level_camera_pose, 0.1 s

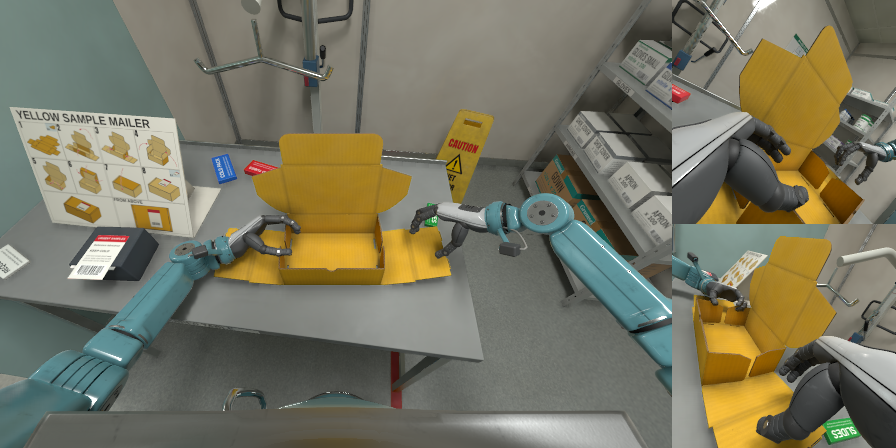R 209 500 342, -38 92 -9, -62 -18 77, 60, tips 15 9 124, 21 84 125, 4 84 125. L -106 508 351, 97 14 -22, -24 13 -96, 46, tips 15 -16 124, 21 -77 126, 4 -77 125. Base. Head 0 52. Camera 1452, 0 79 62, 100 0 0
R552625336462592491438482577060t500500500i500500500m500500500 L474627338597514478476513404046t500500500i500500500m500500500 B500500500 E500500

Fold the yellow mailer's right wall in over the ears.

R560627334453588492459487590060 L473629337597514478476513404047t489502499m499501500
